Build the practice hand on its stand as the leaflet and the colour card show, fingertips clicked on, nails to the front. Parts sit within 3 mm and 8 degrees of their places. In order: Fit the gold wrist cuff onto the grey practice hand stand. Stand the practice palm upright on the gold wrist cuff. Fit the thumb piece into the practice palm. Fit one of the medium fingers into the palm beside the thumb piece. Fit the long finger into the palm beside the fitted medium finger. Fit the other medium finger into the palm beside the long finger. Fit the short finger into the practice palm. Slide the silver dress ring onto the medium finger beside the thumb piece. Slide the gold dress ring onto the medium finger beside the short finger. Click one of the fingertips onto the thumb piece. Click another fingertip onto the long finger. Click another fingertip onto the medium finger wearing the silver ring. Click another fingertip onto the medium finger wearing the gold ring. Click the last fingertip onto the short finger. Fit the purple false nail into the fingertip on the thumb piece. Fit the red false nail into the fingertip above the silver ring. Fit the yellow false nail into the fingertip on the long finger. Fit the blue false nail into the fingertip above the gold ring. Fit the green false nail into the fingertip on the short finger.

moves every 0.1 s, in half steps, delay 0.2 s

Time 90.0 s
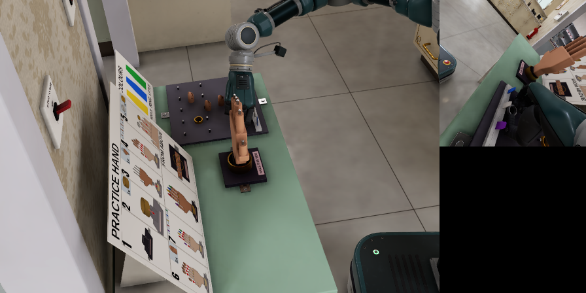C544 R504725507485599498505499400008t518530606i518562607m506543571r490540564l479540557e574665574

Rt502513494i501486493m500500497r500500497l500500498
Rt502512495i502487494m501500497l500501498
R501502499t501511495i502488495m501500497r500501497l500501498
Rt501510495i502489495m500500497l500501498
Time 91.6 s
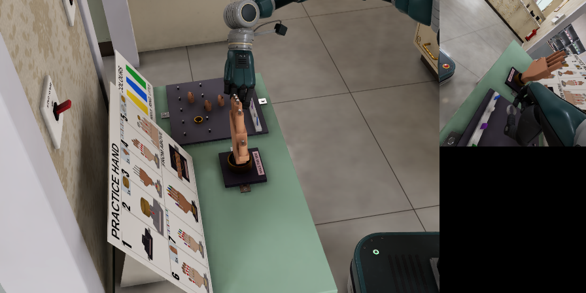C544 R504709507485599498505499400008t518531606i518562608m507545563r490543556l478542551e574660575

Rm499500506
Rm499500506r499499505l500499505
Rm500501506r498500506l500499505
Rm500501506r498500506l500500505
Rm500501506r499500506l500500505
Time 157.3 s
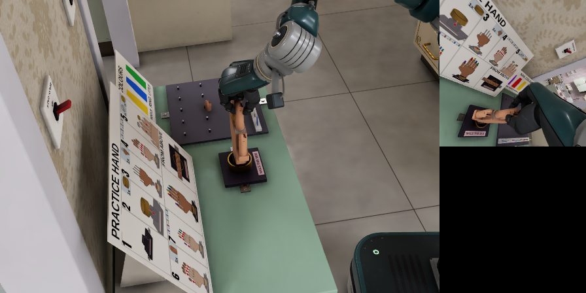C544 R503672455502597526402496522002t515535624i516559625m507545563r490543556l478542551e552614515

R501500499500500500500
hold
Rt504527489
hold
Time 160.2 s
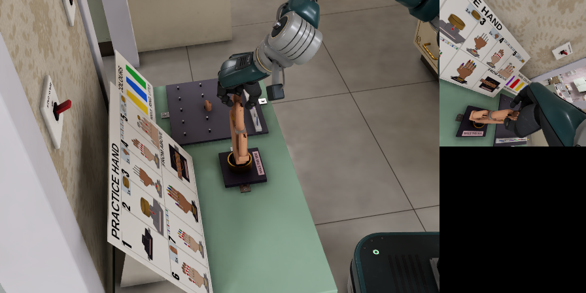C544 R503666456501597526402496521012t515527624i515567625m507542572r490540565l478540558e553611516

R481442571492470500500l501499501e527492595
R477478584492464500500m500501501
R475512585490462498500
R475546580492464497500
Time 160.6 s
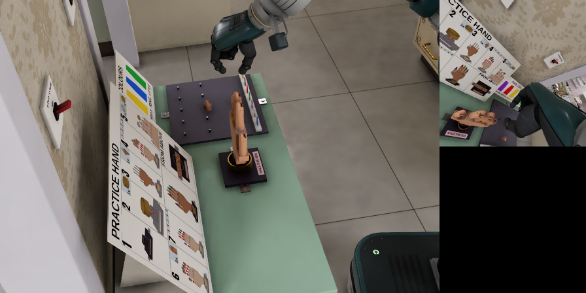C544 R500652464498597522400496508012t515527624i515567625m506543573r490540566l478540559e559607528

R477568573492468497500
R479580568493470495500e516566583
R479584566493470495500e522562575
R479584568493470495500
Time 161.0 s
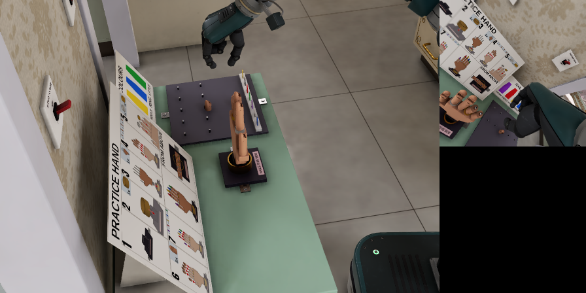C544 R494662483495599515402498480013t515527624i515567625m506544574r490540566l479539559e562617550

R479584568492468497500
R479582568492470497500
R479584568493470495500
R479584568493470495500
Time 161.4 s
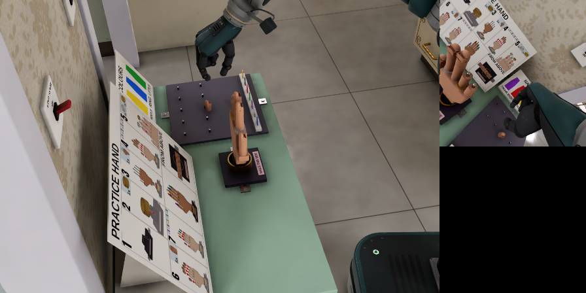C544 R489679497495600508409499459013t515527624i515567625m506544574r490540566l479539559e567631564

R476584568492470497500
R477582567492470497500e511554517
R480582564494470497500
R487572548496478498500
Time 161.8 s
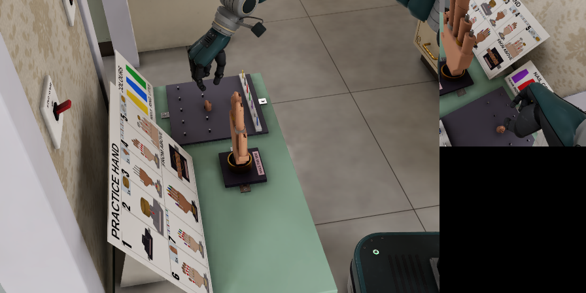C544 R484694510497600503418499443013t515527624i515567625m506544574r490540566l479539559e571644572

R493562525497486500500
R497536508
R500514500
hold
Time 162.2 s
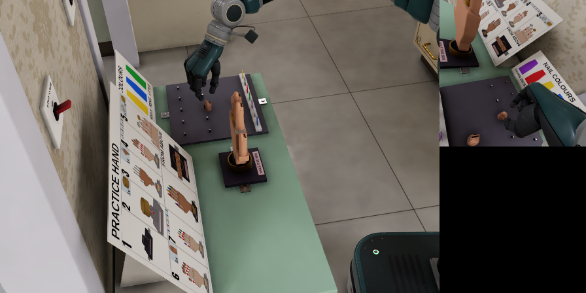C544 R481711521498600499428498431013t515527624i515567625m506544574r490540566l479539559e571653573

hold
R506514497501500499500
R506532497500500497500
R504540496
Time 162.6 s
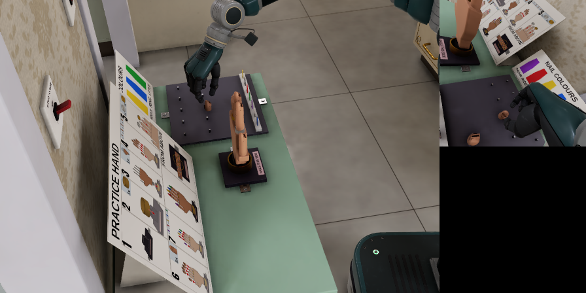C544 R481712521498600499428498431013t515527624i515567625m506544574r490540566l479539559e571654573

R503534497
R503520497
hold
R501498499
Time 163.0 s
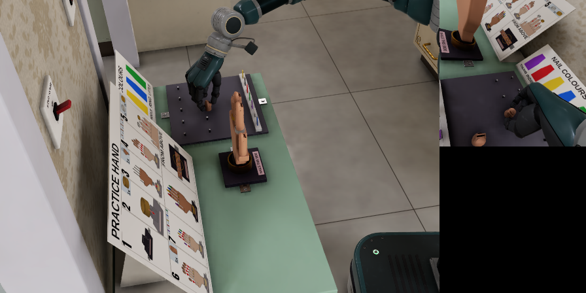C544 R481719520499600499428499431013t515527624i515567625m506544574r490540566l479539559e570657572

hold
hold
hold
R501498499
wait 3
Rt500505500i500495500
hold
Ri501495500
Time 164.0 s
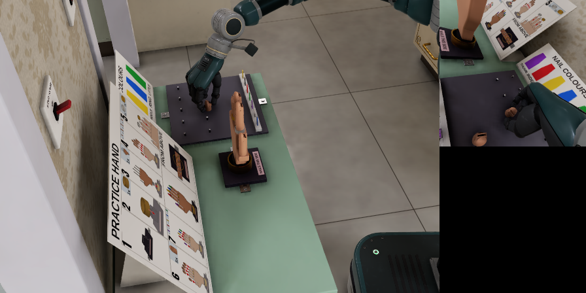C544 R481720521499600499428499431013t515528624i515567625m506544574r490540566l479539559e570658572

Rt500504500i501495500
Rt500504500i501495500
R501498499t500504499i500495499
Rt501515495i502485494m500500498r500501498l500500498
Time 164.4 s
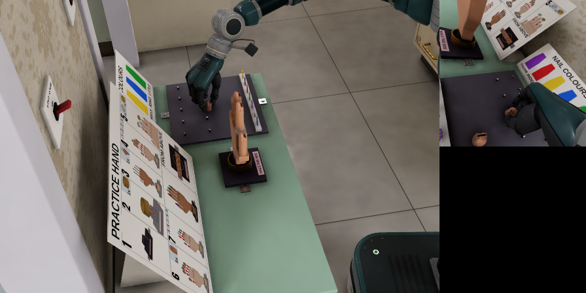C544 R481720521499600499428499431006t515532624i516562626m506544574r490540566l479539559e570658572

Rt503525489i505475488m500500497r500500497
R503482494t503528488i505473487m500500497l501500497e500488500
R506456489500502500500t503529487i505473487m500500497r500500497
R513430469501506501500t503528488m500500497r500500497l501501498
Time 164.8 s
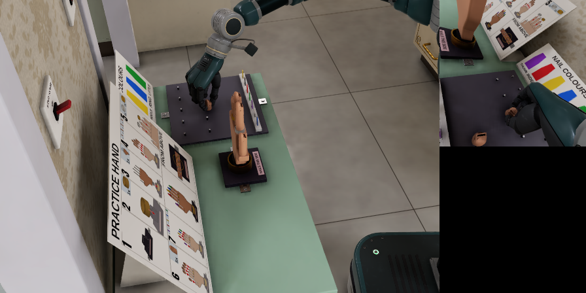C544 R481720521499600499428499431003t515534624i516559625m506544572r490541564l479539558e570658572

R524424446500512500500m500500497r500500497l500500498
R530422426500514500500m500500497r500500497l500500498
R532424419500516500500e493450490
R530424418500516500500t505528488m500500497r500501497l500501498e485448481
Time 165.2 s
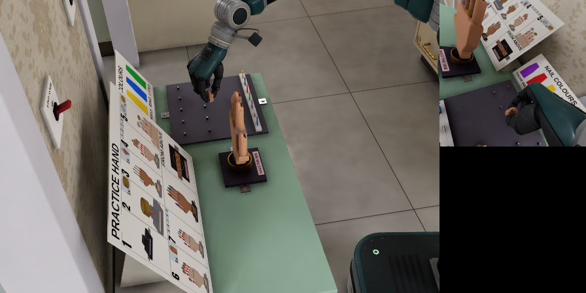C544 R484706513499600499424499435002t514534624i517559625m506544568r490540561l479539555e571651573

R532422419500518500500e485450478
R532422419500518500500m500500497l500501498e483450472
R533426421500518500500m500500497r499501498
R532424419500516500500
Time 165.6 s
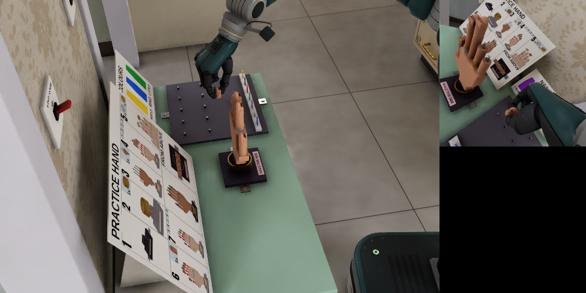C544 R490691497499600499417498444002t514534624i517559625m506544565r490541558l479540552e569641570

R533424418499516499500
R532424419500516500500t506528488m500501500r500502499l500501499
R532424419500516500500
R528444430500514500500e484452450
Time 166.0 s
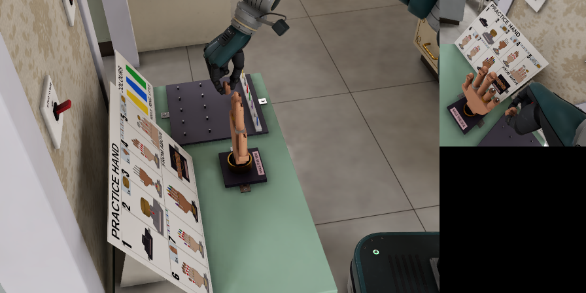C544 R496677482499600499412498453002t514534624i517559625m506544563r490541556l478541551e565631562

R521478448500510500500
R513502469501506499500
hold
R502502496500502500500
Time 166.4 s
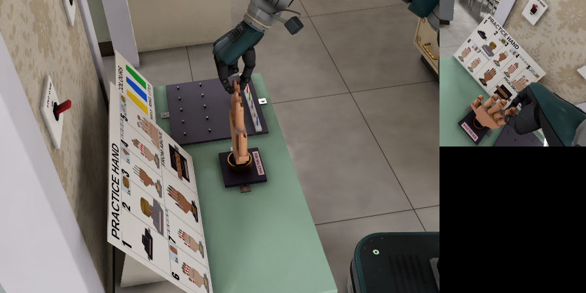C544 R501667468499600499407498462003t516534624i517559625m506545563r490543556l478542551e561622553

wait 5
R503500497
hold
hold
R500502497500500503500
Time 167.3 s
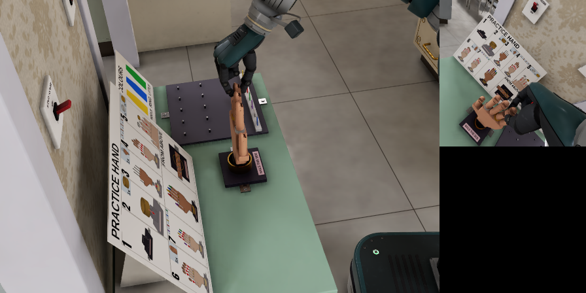C544 R502667467499600499407499464003t516534624i517559625m506545563r490543556l478542551e561621551

R500504497498500504500
R500506497498500504500
R501508499
R501508499
R501506499
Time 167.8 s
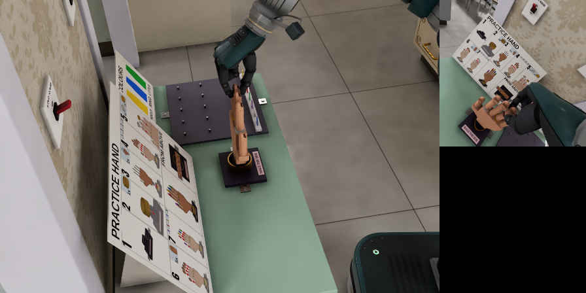C544 R501668467497600498407497464003t516534624i517559625m506545563r490543556l478542551e561622552

R503506497500496500500
R503504497500492500500
R501502499500492500500
hold
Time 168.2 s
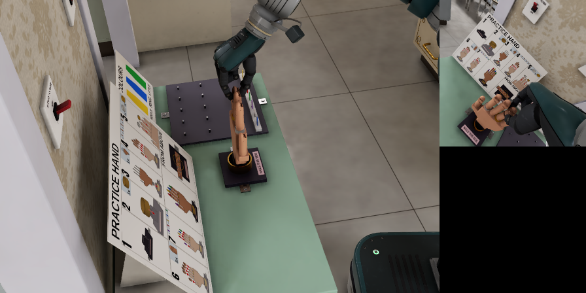C544 R501670467497600498407496463003t516534624i517559625m506545563r490543556l478542551e561623552

hold
hold
R503502497501498501500
R503506497
R501510499500498500500
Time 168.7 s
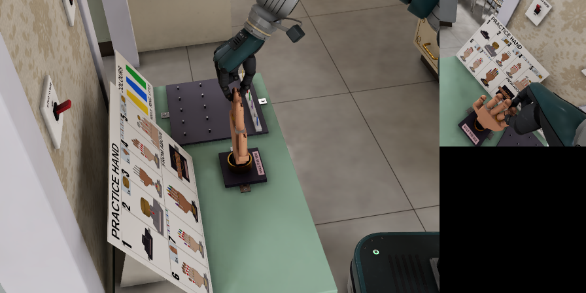C544 R501670467497600498409496460003t517534624i517559625m506545563r490543556l478542551e561624553

R501510499
R501510499
R502512496
hold
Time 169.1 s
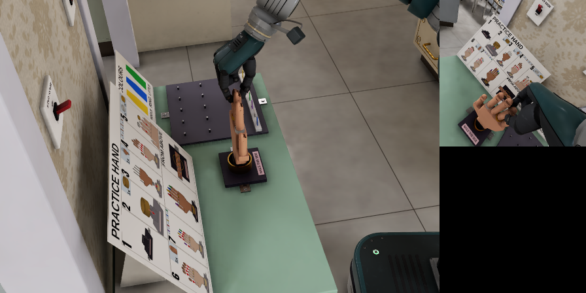C544 R501671467497600498409496458003t517534624i517559625m506545563r490543556l478542551e560625553

R501512499
hold
hold
R501500499500500500500
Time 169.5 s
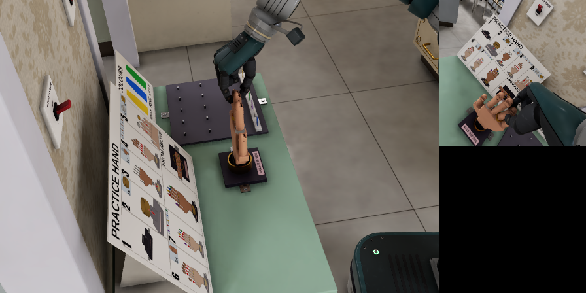C544 R501672467496600497409496458002t516534624i517559625m506545563r490543556l478542551e560625553

hold
hold
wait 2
R501498499
hold
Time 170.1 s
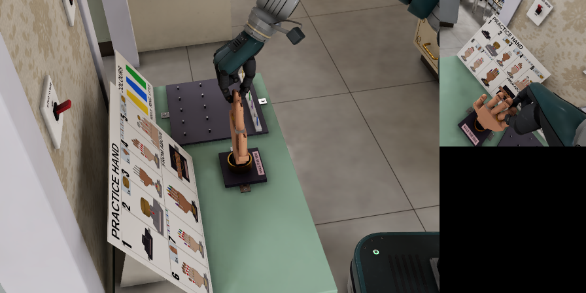C544 R501671467496600497409496458003t517534624i517559625m506545563r490543556l478542551e560625553

hold
R503500497
Rt503522492i503480492
Rt501508498i501493498
Rt500499500i499500500
Rt499498500i497501500
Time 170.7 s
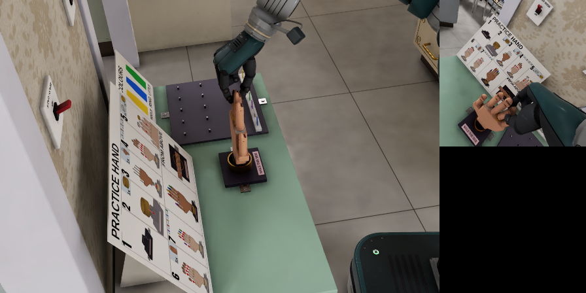C544 R501671467496600497409496458003t518535624i520559626m506545563r490543556l478542551e560625553

Rt499498500i498501500
Rt500498499i499502499
Rt500495500i499504499m500499502r500499501l500499501
Rt499496500i499505499m500501504r500499502l501497503
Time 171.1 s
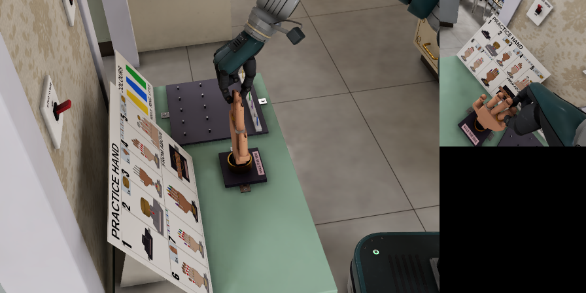C544 R501671467496600497409496458007t517532624i517561626m506545563r490543556l478542551e560625553

Ri499504500m500499506r500498506l500499504
Rr500499504l501499503
R501494499m500499503r500497504l501500506
R501472499501500499500t499500500m500500502r500499505
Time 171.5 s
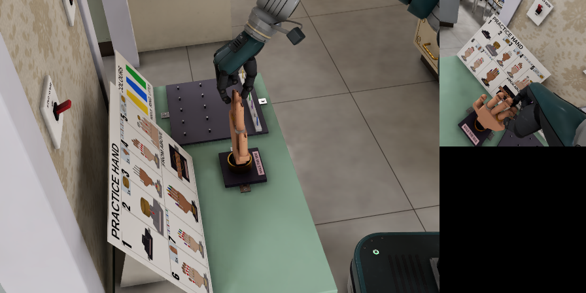C544 R501672467496600497409496458013t516528624i516566625m506545568r490541560l478540554e560625553

R503448500501502499500m500500502
R504428510500514500500m500500502r500501503
R503424524500528500500m500500502
R503428533500538500500i499500500m500500502e521456497
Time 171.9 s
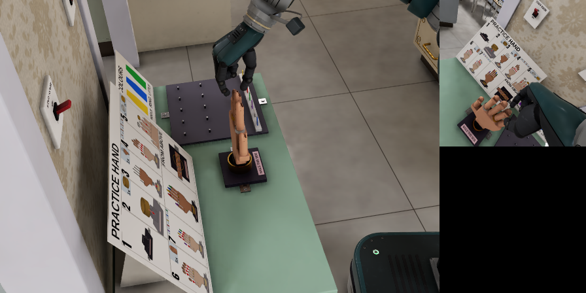C544 R501665468497600498409496460013t515528624i516567625m506544570r490540565l479539559e561623553

R503436536501540499500m500500502e521456494
R503444536501540499500m500500502
R501452537501540499500
R501468537500540500500
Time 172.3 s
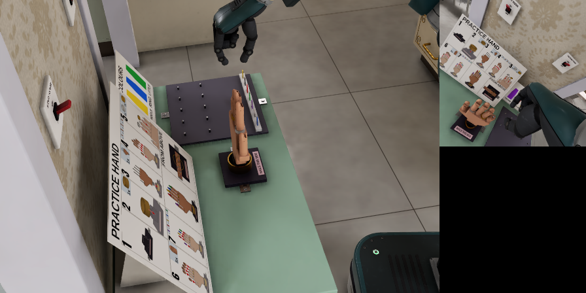C544 R501651475497600498401497484013t515528624i515567625m507544573r490540566l479539559e565615552

R500486535501540501500
R501512537501540501500
R501532537501540499500e503496500
R501550537501542499500
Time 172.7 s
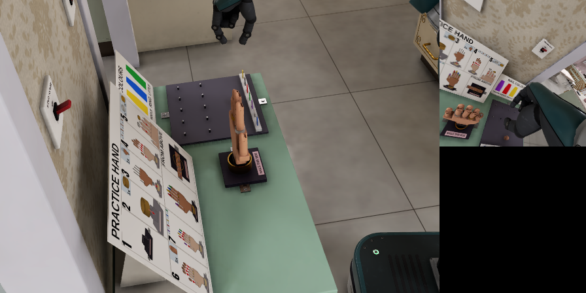C544 R501645482497600498400497510013t515528624i515567625m507544574r490540566l479539559e568610552

R501556534500542500500
R501560534500540500500
R501560537500540500500
R500560538500540500500
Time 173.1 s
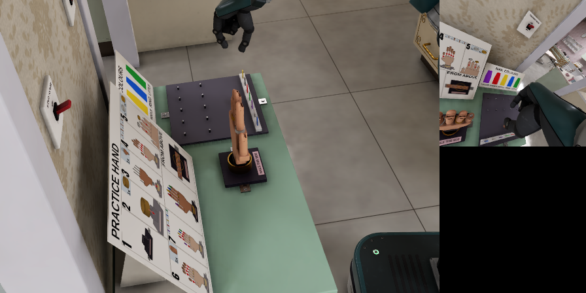C544 R501656491497600499409498542013t515528624i515567625m507544574r490540566l479539559e568610552

R501560537500540500500
R501560537501540499500e486518497
R501560537501540499500e487516495
R500558535500540500500
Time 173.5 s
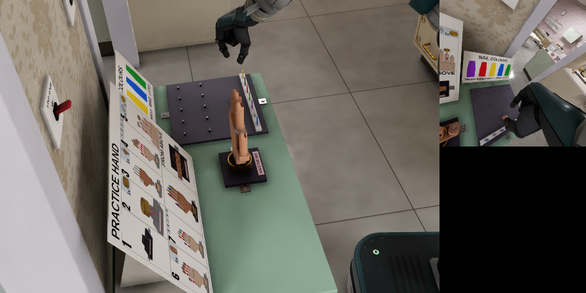C544 R501669499498600499424499566013t515528624i515567625m507544574r490540566l479539559e565615553

R500558535500540500500
R501560537500540500500
R501560537500540500500
R501560537500542500500
